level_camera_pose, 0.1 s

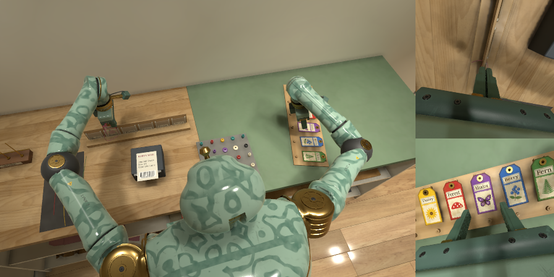R 430 894 624, 40 91 -3, -6 -1 -100, 59. L -356 859 568, 0 100 0, 23 0 -97, 1. Base. Camera 964, 2 86 51, 100 -2 0
R608724406540591497494499400059 L411715392500600500523500403001 B500500500

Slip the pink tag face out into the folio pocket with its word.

L411715392500600500523500403015
